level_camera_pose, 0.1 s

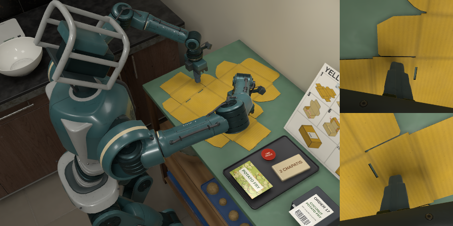R 156 1212 1032, -4 100 4, 52 5 -85, 0. L 4 1212 1271, 4 100 -5, 52 -7 -85, 0. Base. Camera 1243, -7 74 66, 100 10 0
R539803508496600504552505415000 L501803568504600495552493415000 B500500500

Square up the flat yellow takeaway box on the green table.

R548802505498600501552502415000 L503801578502600498552498415001
